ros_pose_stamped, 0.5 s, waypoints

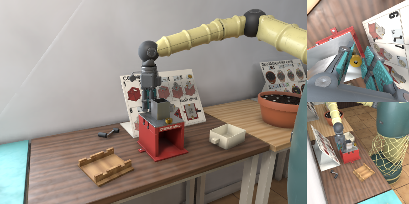R 748 14 159, -1 0 -100, 57 -82 -1, 27. Base. Camera 57 620 469, 71 -64 -30, -67 -74 -1
pose: {position: {x: 0.7483, y: 0.0142, z: 0.1593}, orientation: {x: -0.954, y: -0.300, z: 0.003, w: 0.003}}
gripper: {position: 0.0269}
base: {forward: 0.0000, left: 0.0000, turn_left: 0.000}

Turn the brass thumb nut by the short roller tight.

pose: {position: {x: 0.7491, y: -0.0009, z: 0.1589}, orientation: {x: -0.976, y: 0.218, z: 0.002, w: 0.000}}
gripper: {position: 0.0216}
